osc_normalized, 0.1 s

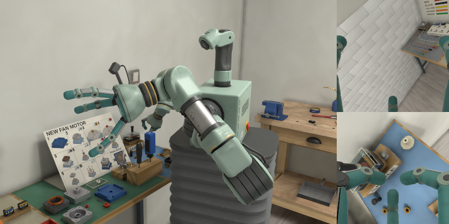R 562 -467 123, 56 -27 -78, -81 4 -59, 24, tips 0 -20 133, 17 10 133, -17 10 132. L 204 627 561, 74 60 -30, 63 -77 0, 142, tips 0 82 147, 71 -41 147, -71 -41 147. Base. Camera -255 1231 793, 36 -89 -28, -93 -38 0

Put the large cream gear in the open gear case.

[-0.001, -0.008, -0.004, 0.000, 0.000, 0.000, 0.66, 0.000, 0.000, 0.000, 0.000, 0.000, 0.000, 0.000, 0.000, 0.000, -0.001, -0.012, 0.005, 0.000, 0.000, 0.000, -1.00, 0.000, 0.000, 0.000, 0.000, 0.000, 0.000, 0.000, 0.000, 0.000, 0.021, -0.117, 0.000]
